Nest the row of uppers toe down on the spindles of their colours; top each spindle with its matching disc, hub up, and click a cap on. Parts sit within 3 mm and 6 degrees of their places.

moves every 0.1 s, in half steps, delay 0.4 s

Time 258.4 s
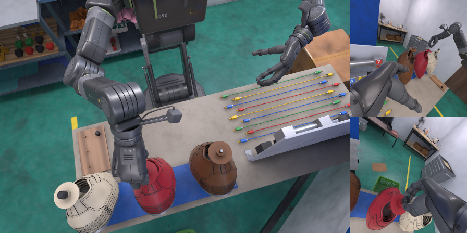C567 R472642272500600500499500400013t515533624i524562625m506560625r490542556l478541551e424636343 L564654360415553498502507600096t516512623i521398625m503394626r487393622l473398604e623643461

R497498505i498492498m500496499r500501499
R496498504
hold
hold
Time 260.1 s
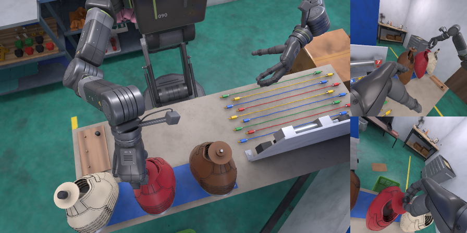C567 R471647273500600500499500400013t515533624i523562626m506560626r490543556l478541551e422640344 L564654360415553498502507600096t516512623i521398625m503394626r487393622l473398604e623643461

hold
hold
hold
R496498503
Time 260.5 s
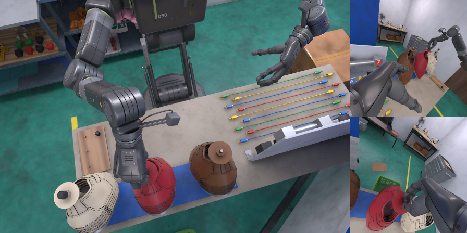C567 R471648273500600500499500400013t515533624i523562626m506560626r490543556l478541551e422640344 L564654360415553498502507600096t516512623i521398625m503394626r487393622l473398604e623643461

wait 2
Rt500506499i499496499m500498499
Rt499500500i500499500m500499500
Rt500499500i500501500m500501500
Rt500499500i500502500m500502500
Rt500498500i500502500m500503500
Rt500497500i500503500m500503500
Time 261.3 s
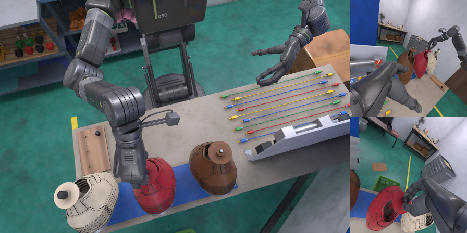C567 R471648273500600500499500400014t515533625i523563626m506560626r490543556l478541551e422640344 L564654360415553498502507600096t516512623i521398625m503394626r487393622l473398604e623643461

Rt500493500i500506500m500508500r500500503l500499502
Ri500504500r500499504l500498505
Rm500504500r500498507l500499504
hold
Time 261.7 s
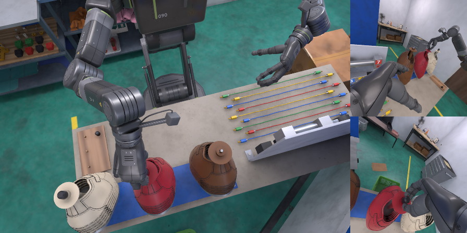C567 R471648273500600500499500400018t515530625i523565626m506563626r490543556l478541551e422640344 L564654360415553498502507600096t516512623i521398625m503394626r487393622l473398604e623643461

Rr500500504l501500502
Rr500500502
R496484503r500500502l500500502
R496464503l500500502
